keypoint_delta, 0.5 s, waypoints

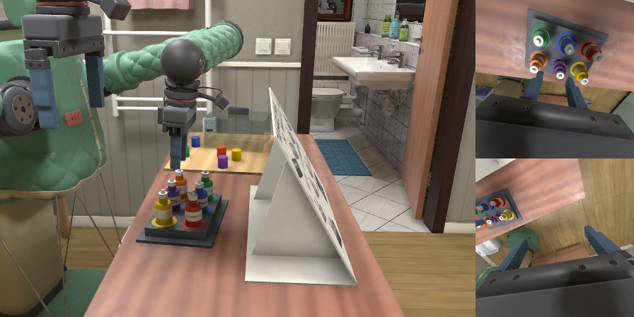R -220 134 575, 0 100 0, -19 0 -98, 110. L -125 314 875, -8 100 0, -10 0 -99, 43. Camera 453, 0 34 94, 100 -1 0

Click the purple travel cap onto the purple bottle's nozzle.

R500500500 L549530687511501494512500503
